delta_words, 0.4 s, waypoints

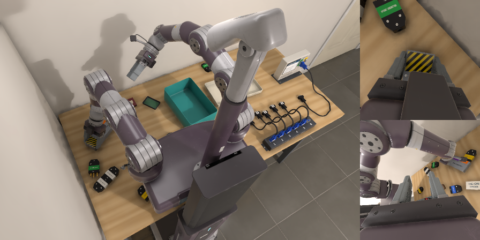R -147 855 770, -56 48 -68, -33 62 71, 42. L -362 1212 632, -24 87 -42, -89 -2 46, 64. Base. Camera 2044, 6 84 54, 100 -7 0

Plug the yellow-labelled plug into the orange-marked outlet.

R up 2 near 1 tipaway 0 L down 1 tipaway 0 open 20 B500500500
